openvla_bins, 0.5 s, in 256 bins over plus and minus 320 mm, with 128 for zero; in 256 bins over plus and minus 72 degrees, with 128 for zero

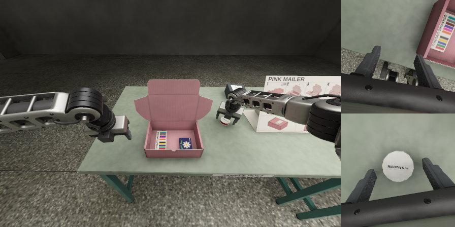R 325 36 695, 14 54 83, 86 35 -37, 84. L -191 89 440, -2 52 86, 100 -7 6, 61. Base. Head 0 43. Camera 528, 0 -73 -68

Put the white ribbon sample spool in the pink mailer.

128 130 130 128 129 129 120 128 128 128 128 128 128 142 128 128 128 128 128
